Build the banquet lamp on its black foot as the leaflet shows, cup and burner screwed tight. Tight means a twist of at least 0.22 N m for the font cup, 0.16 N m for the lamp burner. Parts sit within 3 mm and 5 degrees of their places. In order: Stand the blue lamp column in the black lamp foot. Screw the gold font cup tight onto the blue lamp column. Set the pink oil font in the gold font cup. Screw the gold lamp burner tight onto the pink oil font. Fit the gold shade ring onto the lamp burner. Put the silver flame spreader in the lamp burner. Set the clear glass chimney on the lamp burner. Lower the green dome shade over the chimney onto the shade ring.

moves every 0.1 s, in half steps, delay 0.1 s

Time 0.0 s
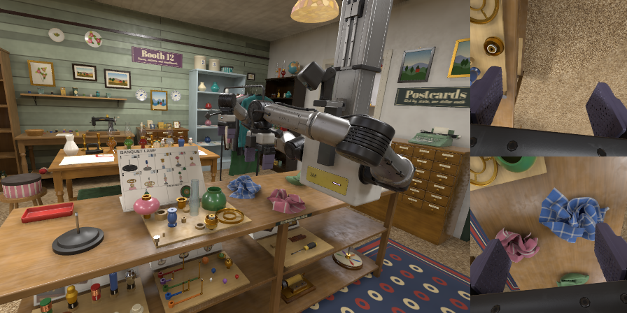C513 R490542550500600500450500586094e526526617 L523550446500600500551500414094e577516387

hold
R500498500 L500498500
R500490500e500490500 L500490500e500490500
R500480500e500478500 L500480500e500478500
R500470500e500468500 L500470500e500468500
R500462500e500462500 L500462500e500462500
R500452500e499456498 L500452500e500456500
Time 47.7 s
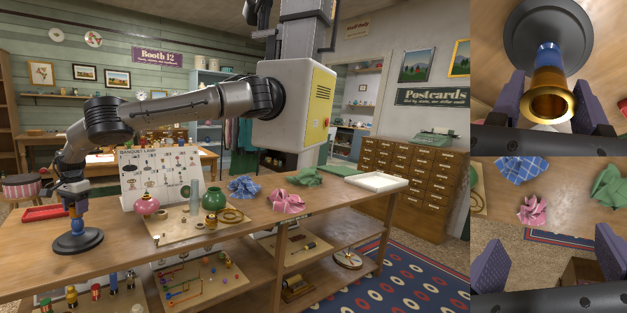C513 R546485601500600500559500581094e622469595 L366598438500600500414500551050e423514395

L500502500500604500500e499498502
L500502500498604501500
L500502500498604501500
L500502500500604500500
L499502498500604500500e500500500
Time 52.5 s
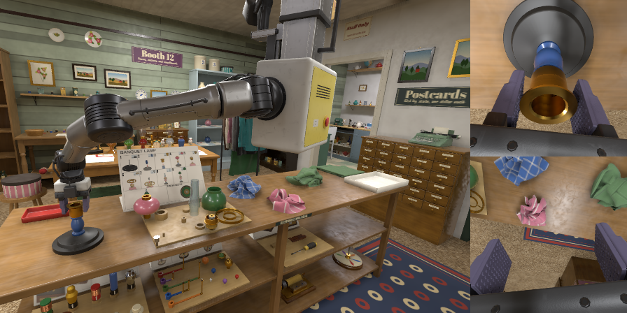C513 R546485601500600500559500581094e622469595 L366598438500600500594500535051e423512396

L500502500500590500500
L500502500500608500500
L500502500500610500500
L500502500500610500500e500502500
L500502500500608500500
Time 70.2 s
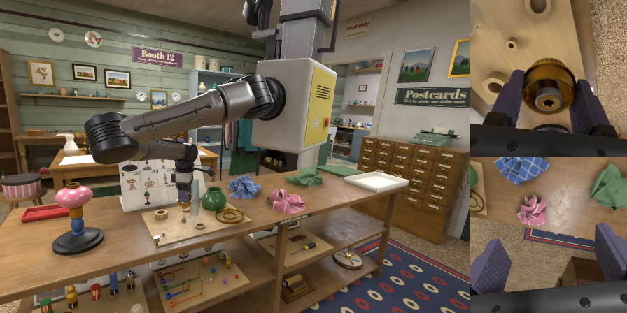C513 R546485601500600500559500581094e622469595 L451589460500600500512500401051e429519384

L416456480500462500500
L416458480500462500500
L416458478500462500500
L414460480501464502500
L414462478501464502500
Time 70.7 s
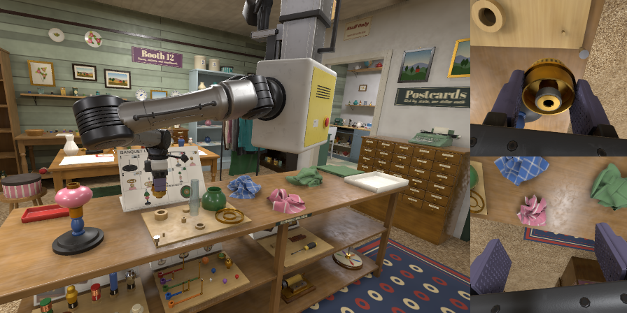C513 R546485601500600500559500581094e622469595 L428577454501600500546500411051e431510375

L414462478500462500500
L412464479500462500500e500478494
L412466479498462501500e498480499
L411466477499462502500e496482501
L411468477501462502500
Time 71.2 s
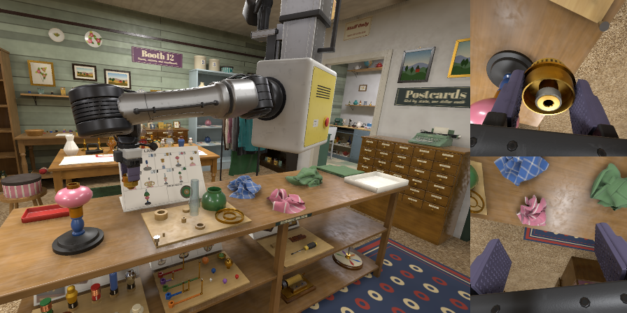C513 R546485601500600500559500581094e622469595 L405568449501600500574499433051e431505373

L411470477500464500500
L410472479500464500500
L410476479501466502500
L409478477499470502500
L416484480498474501500
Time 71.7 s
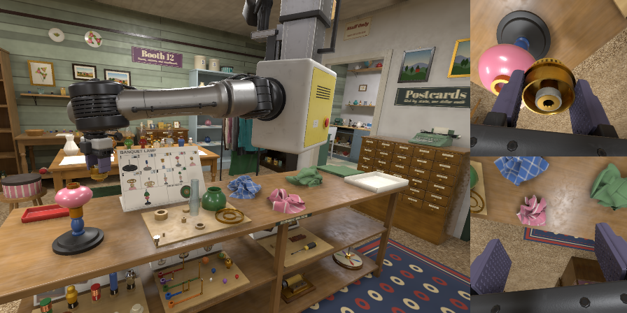C513 R546485601500600500559500581094e622469595 L381560442500600500592500461051e428504378

L428492482500480500500
L448502487501488502500
L468508491499494502500
L484508496
L496504501500498500500
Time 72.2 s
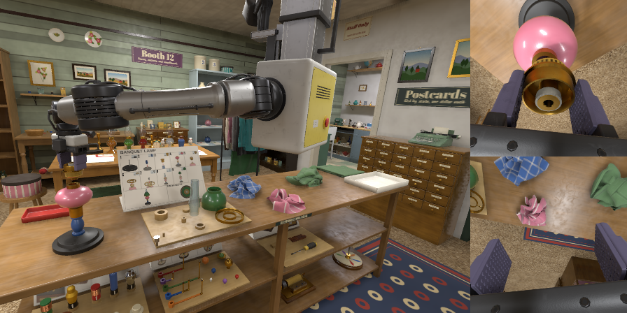C513 R546485601500600500559500581094e622469595 L366560438500600500597500474051e425505384

hold
L500500500
hold
L500508500
L499516498
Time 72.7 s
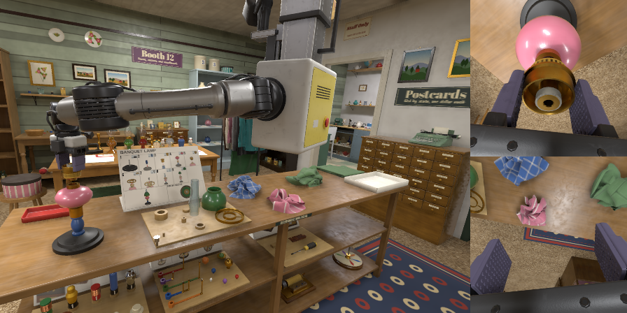C513 R546485601500600500559500581094e622469595 L366561439500600500597500475051e425505384

L499518498
L499514498
L500512500
L500512500
L500508500
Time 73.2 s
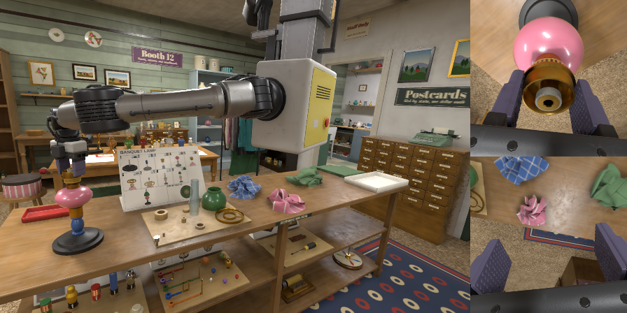C513 R546485601500600500559500581094e622469595 L366565438500600500597500475051e426507384

hold
hold
L500506500500546500500
L500506500500592500500e500494500
L502506499500610500500
L502506499500610500500
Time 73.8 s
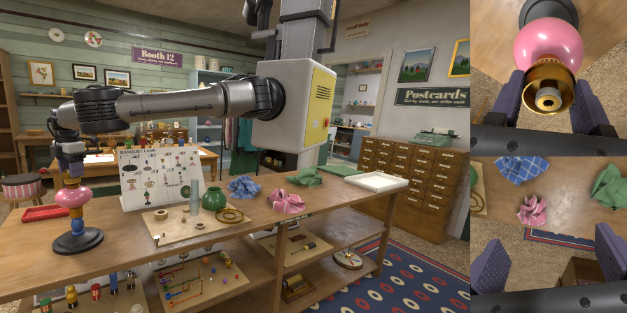C513 R546485601500600500559500581094e622469595 L365565438500600500577500437051e425506384

L500506500500610500500
L500506500500612500500
L500506500500612500500e500496500
L500506500500612500500
L500506500500612500500
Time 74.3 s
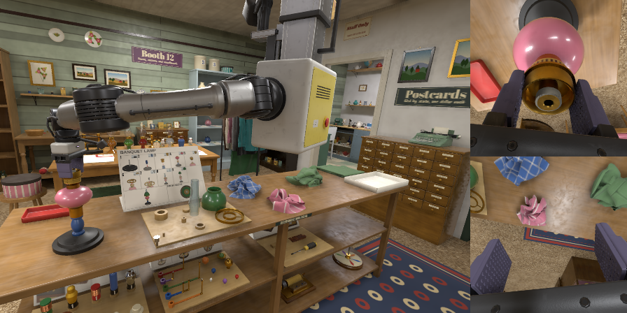C513 R546485601500600500559500581094e622469595 L365565438500600500486500401051e425506384

L500506500500612500500
L500506500500610500500
L500506500500610500500e500494500
L500506500500612500500
L500506500500612500500
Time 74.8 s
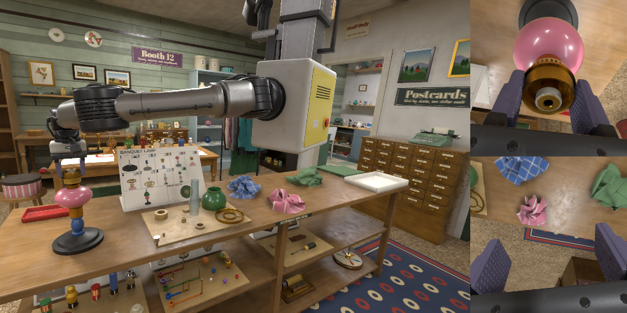C513 R546485601500600500559500581094e622469595 L365565438500600500408500461051e425505384

L500506500501610502500
L500506500501610502500
L499506502500612500500e501500502
L499506502500612500500
L501506502500612500500
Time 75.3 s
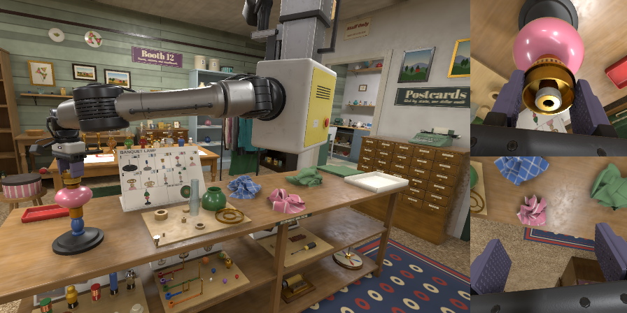C513 R546485601500600500559500581094e622469595 L365565438501600500419501559051e425505385

L501506502501610502500e498494501
L501506502501610502500
L501506502500612500500
L501506502500612500500
L501508502500604500510
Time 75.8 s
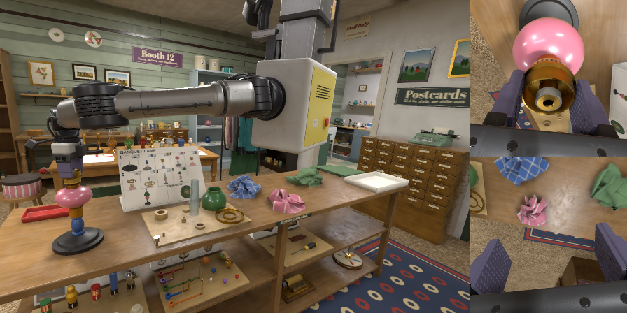C513 R546485601500600500559500581094e622469595 L365565438500600499509501600051e425505385

L502508501502566499500
L502508499500524500500
hold
L500500500
hold
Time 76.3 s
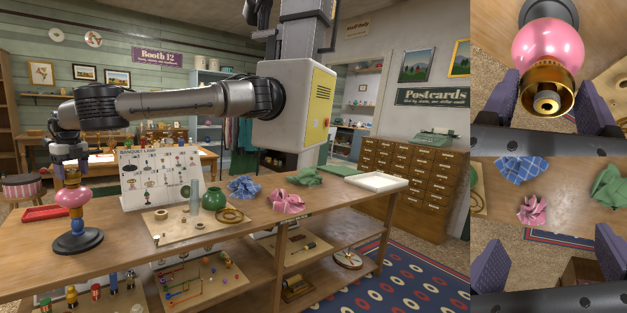C513 R546485601500600500559500581094e622469595 L366566439500600499546500589061e425506385

hold
L500498500500456500500
L500496500500414500500e501492498
L499498498500398500500
L498496499501396502500
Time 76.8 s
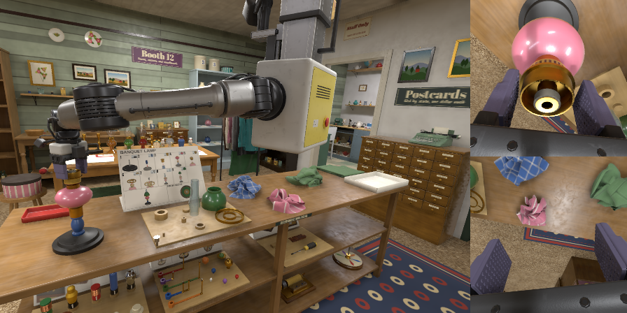C513 R546485601500600500559500581094e622469595 L365565438500600500507500600061e425505385

L500498500500394500500
L500498500500396500500
L500498500500396500500
L500498500500396500500e500496500
L500500500500396500500
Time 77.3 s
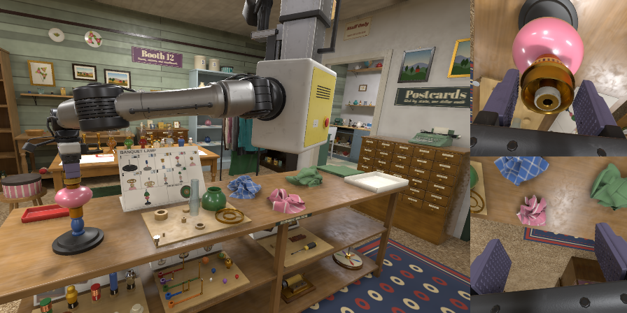C513 R546485601500600500559500581094e622469595 L365565438500600500428500569061e425506384

L500500500500396500500
L500502500500394500500
L500502500500396500500e500498500
L500500500500396500500
L500498500500396500500
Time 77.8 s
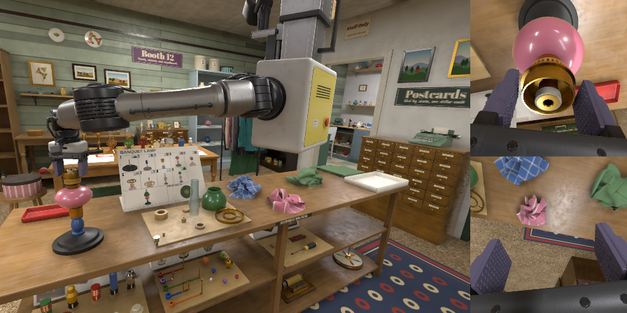C513 R546485601500600500559500581094e622469595 L365565438500600500405500469061e425505384

L500500500500396500500
L500500500500396500500
L500500500500394500500e501496498
L500500500500394500500
L500498500500396500500
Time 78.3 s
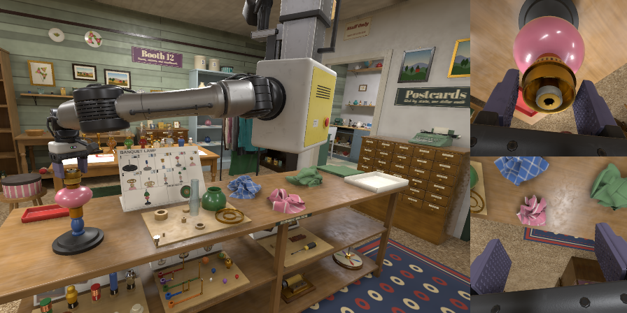C513 R546485601500600500559500581094e622469595 L365565438500600500473500404061e425506384

L500500500500396500500
L500502500500396500500
L500500500500396500500e500496500
L500500500500396500500
L500500500500396500500
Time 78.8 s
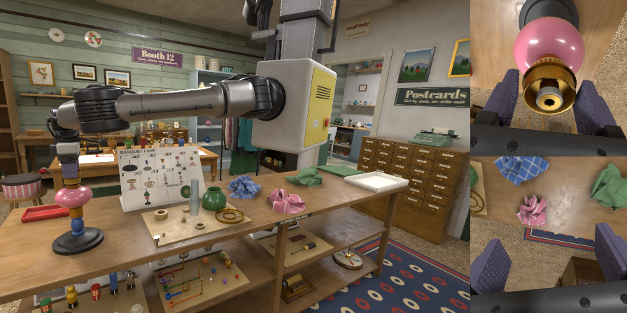C513 R546485601500600500559500581094e622469595 L365565438500600500565500424061e425506384

L500500500500396500500
L500500500500400500479
L500500500500430500500
L500500500500462500500e501492498
L500500500500484500500
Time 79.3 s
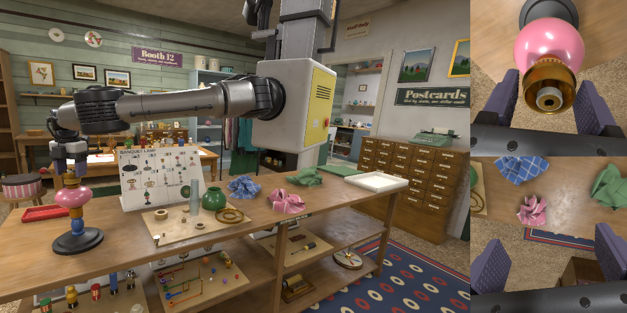C513 R546485601500600500559500581094e622469595 L365565438500600500600500494056e425506384

hold
hold
hold
hold
L500502500500516500500
L500506500500536500500
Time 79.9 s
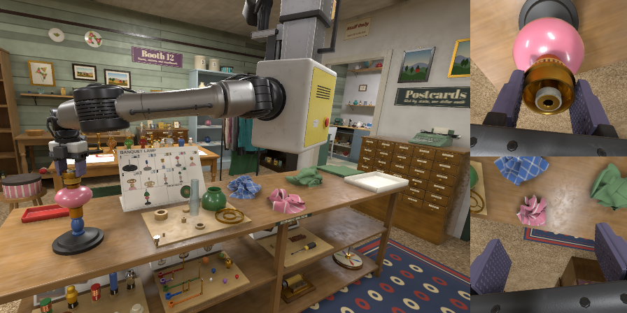C513 R546485601500600500559500581094e622469595 L365565438500600500600500494051e425506384

L500506500500564500500
L500506500501590502500
L500506500501602502500
L500506500500604500500
L498506501500604500500e499496502
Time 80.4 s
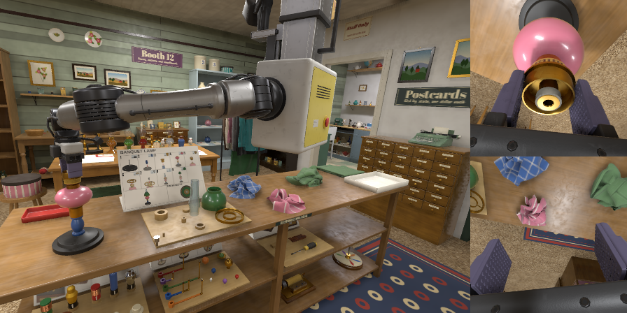C513 R546485601500600500559500581094e622469595 L365565438500600500573500431051e425507384

L500506500500604500500
L500506500501604502500
L500506500501604502500
L498506501500604500500
L499506502500606500500e499494502
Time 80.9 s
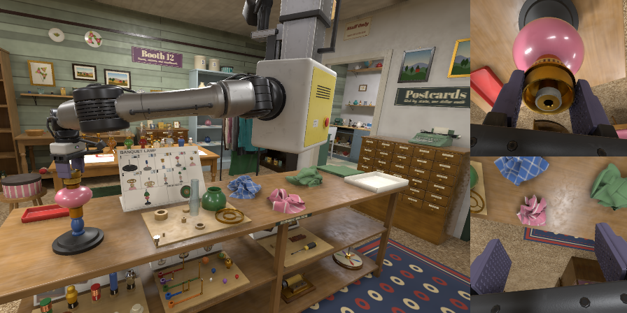C513 R546485601500600500559500581094e622469595 L365565438500600500476500403051e425506384

L501506502500606500500
L501506502501604502500
L501506502501604502500
L500506500500604500500
L501506502500606500500
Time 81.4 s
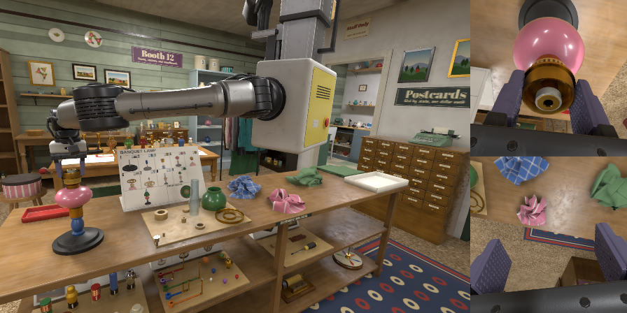C513 R546485601500600500559500581094e622469595 L365565438500600500406500465051e425506384

L501506502500606500500e499498502
L501506502500604500500
L501506502500606500500
L501506502501606502500
L501506502501604502500e501496498
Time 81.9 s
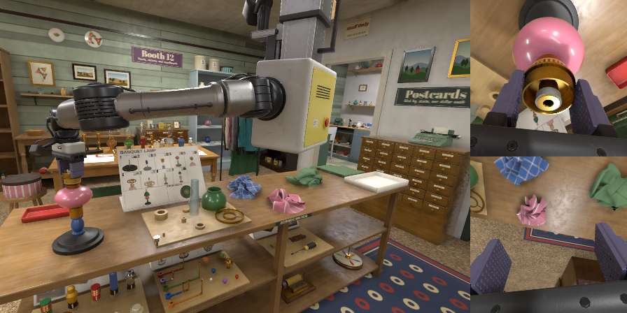C513 R546485601500600500559500581094e622469595 L365565438500600500418500558051e425506385

L501506502500604500500
L501506502500606500500
L501506502501606502500
L502506499501604502500
L501506502500604500500e502498499
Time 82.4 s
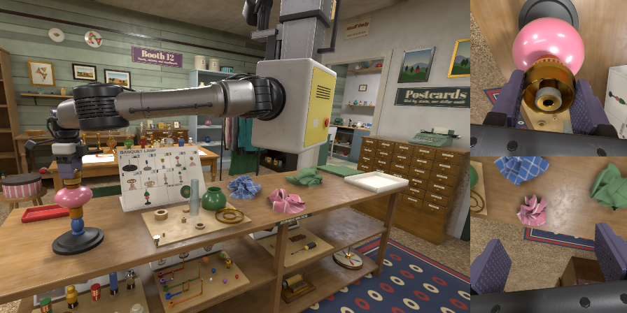C513 R546485601500600500559500581094e622469595 L365565438500600500501500600051e425505384

L501506502500598500510
L500506500500562500500
L502506499500524500500
hold
hold
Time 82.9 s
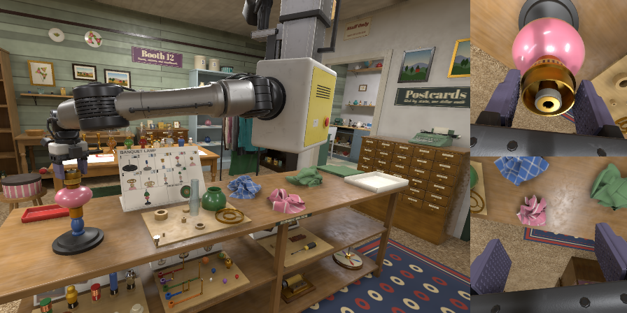C513 R546485601500600500559500581094e622469595 L365566438500600500547500588062e425505385

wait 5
L501502502
hold
hold
hold
L500498500500456500500
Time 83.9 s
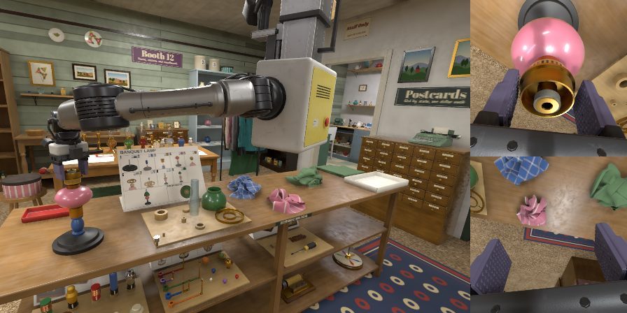C513 R546485601500600500559500581094e622469595 L366566438500600500547500588061e425505385

L500498500500412500500e501496498
L499498498500396500500
L499496498500396500500
L500496500500396500500
L500498500500396500500e500496500
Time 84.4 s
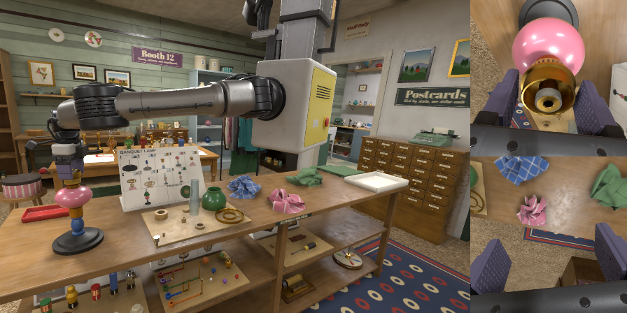C513 R546485601500600500559500581094e622469595 L365565438500600500469500595061e425506384

L500500500500396500500
L498500501500394500500
L500500500500396500500
L500500500500396500500
L500500500500396500500e498494501
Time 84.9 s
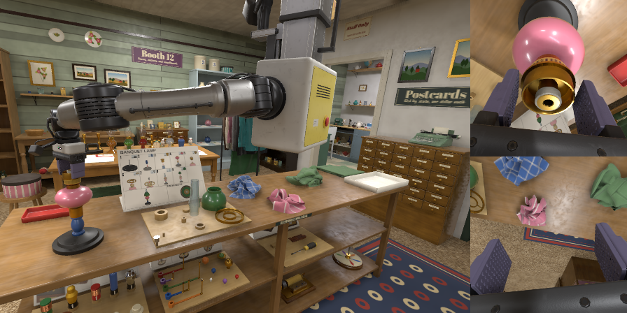C513 R546485601500600500559500581094e622468595 L365565438500600500407500536061e425506384

L500500500500396500500
L500498500500396500500
L500500500500396500500
L500500500500396500500
L500500500500396500500
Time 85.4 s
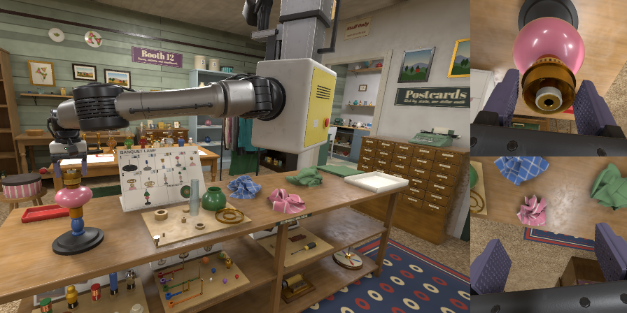C513 R546485601500600500559500581094e622469595 L365565438500600500424500435061e425506384

L500500500500394500500e500498500
L501500502500396500500
L500500500500396500500
L500502500500396500500
L500500500500396500500e500496500
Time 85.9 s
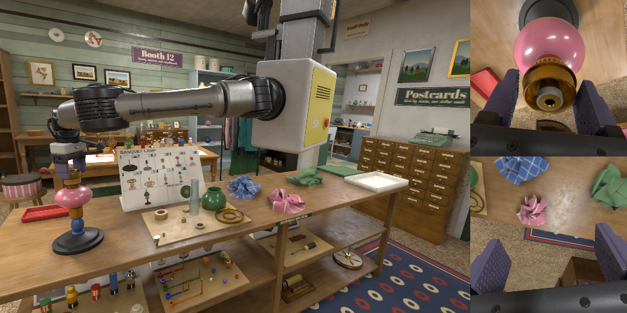C513 R546485601500600500559500581094e622469595 L365565438500600499512499401061e425507384

L500498500500396500500
L499498498501394502500
L502502499500396500500
L500502500500396500500
L498500501500402500479
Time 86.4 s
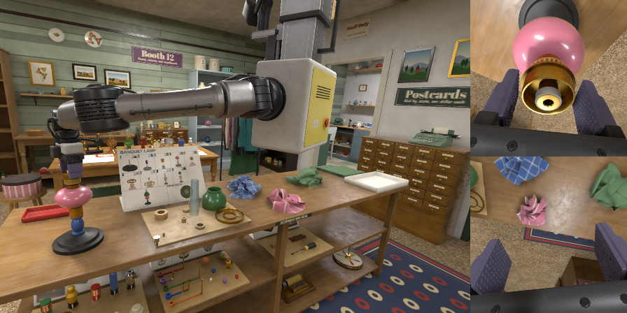C513 R546485601500600500559500581094e622469595 L366565438500600500589500455061e425507384

L500500500500430500500e500496500
L500500500500460500500
hold
L500500500500496500500
hold
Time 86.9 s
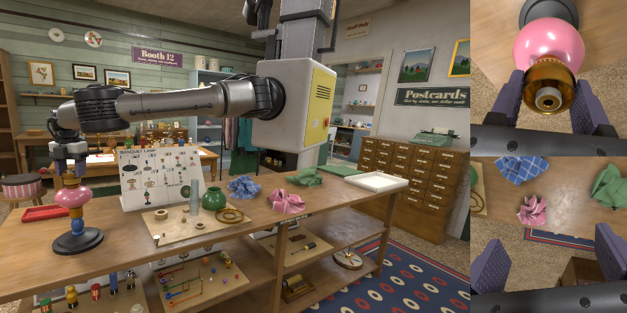C513 R546485601500600500559500581094e622469595 L365565438500600500600500499052e425506385

hold
hold
hold
L500504500500516500500
L500506500500536500500
L500506500500564500500
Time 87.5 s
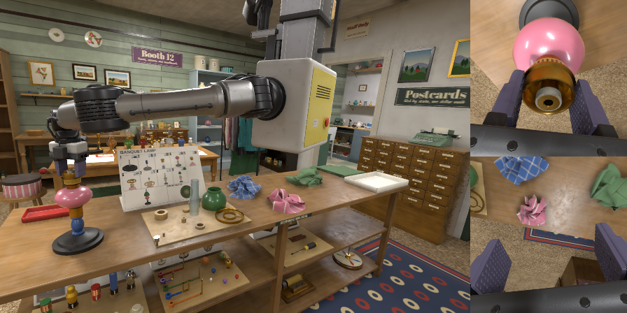C513 R546485601500600500559500581094e622469595 L365565438500600500600500491051e425506384

L500508500500590500500
L500508500500602500500
L500508500500604500500e500496500
L501508502500606500500e499496502
L501508502500606500500e499500502
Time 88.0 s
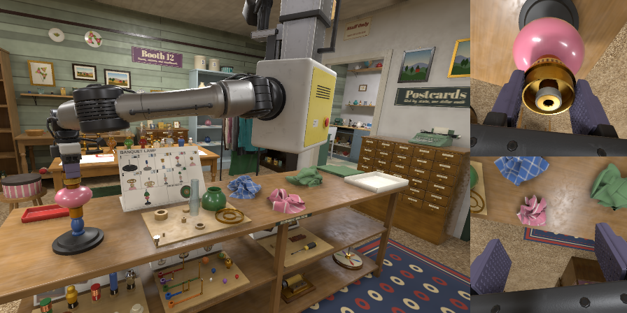C513 R546485601500600500559500581094e622469595 L365565438500600500551500414051e425506385

L501508502500604500500
L501508502500604500500
L501508502500606500500
L501508502500606500500e499498502
L501508502500604500500e499498502
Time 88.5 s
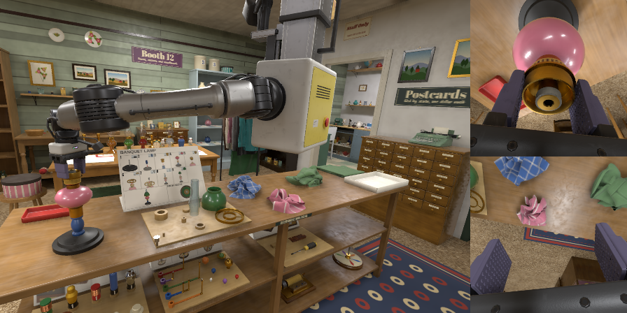C513 R546485601500600500559500581094e622469595 L365565438500600500458500409051e425506385

L501508502500604500500e499498502
L501508502501606502500
L501508502501606502500
L501508502500606500500
L501508502500606500500
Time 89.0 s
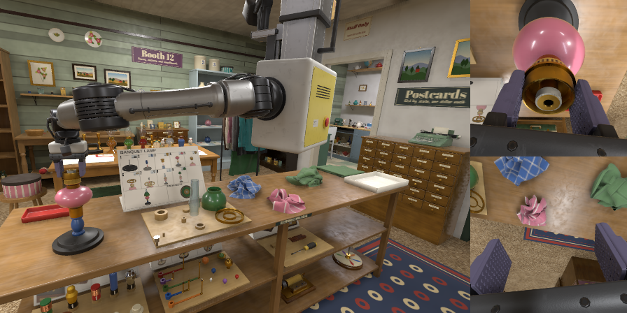C513 R546485601500600500559500581094e622469595 L365565438500600500401500484051e425506385

L502508501501604502500e498498501
L502508501501604502500e498498501
L501508502500606500500e499498502
L501508502500606500500
L502508501501604502500
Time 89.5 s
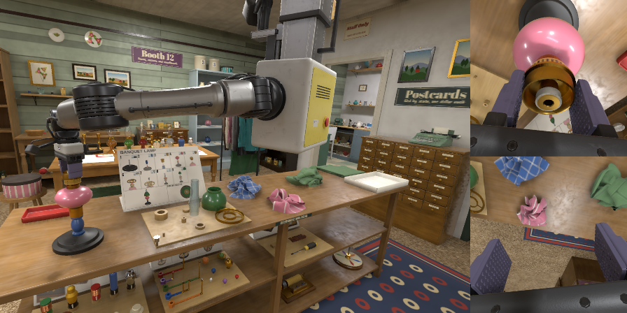C513 R546485601500600500559500581094e622469595 L365566438501600500431500572051e425505385

L502508501501604502500
L502508501500604500500
L502508501500606500500e500498500
L502508501500606500500e500496500
L502508501500598500511e499500502
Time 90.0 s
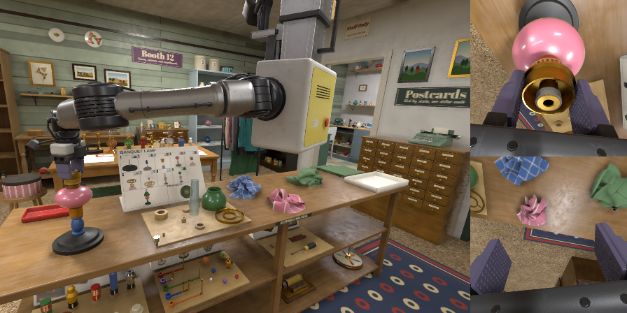C513 R546485601500600500559500581094e622469595 L365566438500600500520500598051e425505384

L502508501500562500500e499502502
L502506501500524500500
L500502500
hold
hold
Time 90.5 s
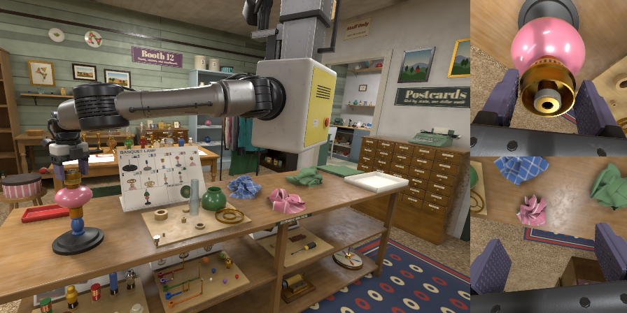C513 R546485601500600500559500581094e622469595 L366566438500600500546500589062e425505384

hold
L500498500500456500500
L500498500500412500500
L500498500500396500500
L500498500500396500500e501496498
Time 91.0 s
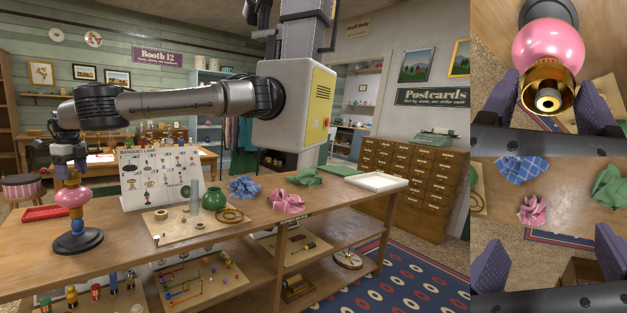C513 R546485601500600500559500581094e622469595 L366566438500600500497500600062e425506384

L500498500500396500500
L500498500500396500500
L501498502500396500500
L500500500500396500500
L500500500500396500500e500496500
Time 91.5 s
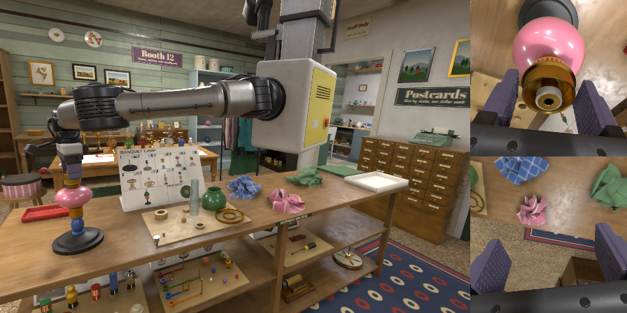C513 R546485601500600500559500581094e622469595 L366566438500600500415500553062e425506384

L500502500500396500500
L500500500500396500500
L500500500500396500500
L500500500500396500500
L500500500500396500500e500498500
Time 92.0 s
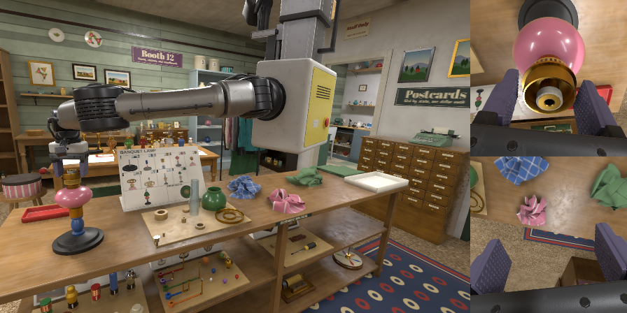C513 R546485601500600500559500581094e622469595 L366566438500600500405500468062e425506384

L500500500500396500500
L500500500500394500500
L500502500500396500500
L500500500500396500500e500496500
L500498500502396499500
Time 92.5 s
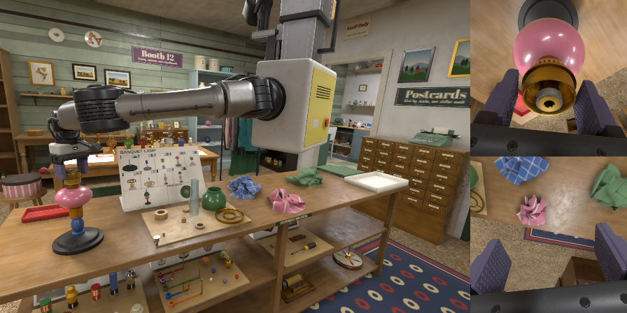C513 R546485601500600500559500581094e622469595 L366566438500600499473499404062e425507384

L498498501500396500500
L500502500500396500500
L501500502501396502500
L500500500500396500500e500496500
L499500498500396500500
